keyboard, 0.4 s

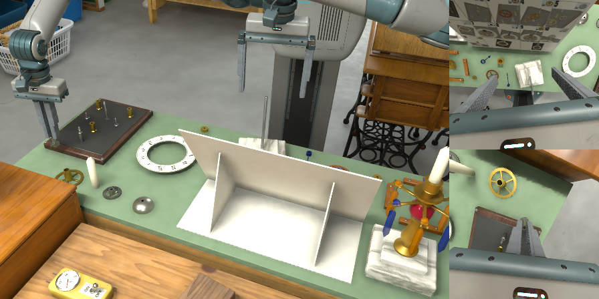R -472 700 976, 0 100 -1, -99 0 17, 11. L 116 485 862, 0 100 0, -99 0 17, 128. Base. Camera 788, 1 61 79, 100 -1 0

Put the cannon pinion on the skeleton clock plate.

R> d9 r10 w26 x11
